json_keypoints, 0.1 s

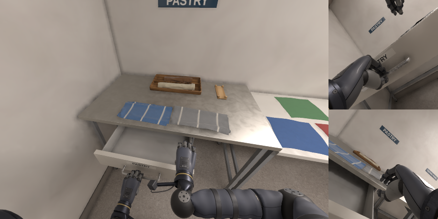R 465 5 929, 69 1 -72, 72 2 69, 24, tips 15 27 124, 21 66 125, 4 67 125, -13 67 121, -28 68 110. L 386 193 756, 76 -1 -64, -64 2 -76, 4, tips 15 -37 124, 21 -55 126, 4 -55 126, -13 -56 122, -28 -51 109. Base. Head 11 40. Camera 136 17 1450, 75 15 -64, 20 -98 0
{"right": {"points": [381.6, 3.5, 1015.9, 448.7, 4.7, 913.9, 480.8, 5.6, 944.7], "thumb": [14.9, 27.0, 124.5], "index": [21.3, 66.1, 125.2], "middle": [3.8, 66.8, 124.8], "ring": [-12.6, 66.9, 121.4], "little": [-27.8, 68.2, 109.6]}, "left": {"points": [294.2, 194.4, 833.6, 378.2, 193.6, 747.2, 393.5, 193.0, 765.2], "thumb": [15.4, -36.5, 123.9], "index": [20.8, -55.1, 125.6], "middle": [4.3, -55.3, 125.6], "ring": [-13.2, -56.4, 121.9], "little": [-27.7, -51.5, 109.1]}, "base": [0.0, 0.0, 0.000], "head": [0.200, 0.699]}

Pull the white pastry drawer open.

{"right": {"points": [380.1, 3.4, 1016.6, 447.1, 4.6, 914.6, 479.4, 5.6, 945.7], "thumb": [14.9, 26.5, 124.5], "index": [21.2, 65.6, 125.1], "middle": [3.8, 66.9, 124.8], "ring": [-12.7, 67.0, 121.4], "little": [-27.7, 68.4, 109.6]}, "left": {"points": [284.1, 194.8, 835.5, 369.3, 193.5, 750.4, 382.2, 193.1, 765.7], "thumb": [18.3, -62.9, 111.7], "index": [19.8, -39.6, 118.9], "middle": [4.7, -47.9, 121.9], "ring": [-12.5, -51.3, 119.8], "little": [-26.9, -50.0, 108.6]}, "head": [0.198, 0.700]}
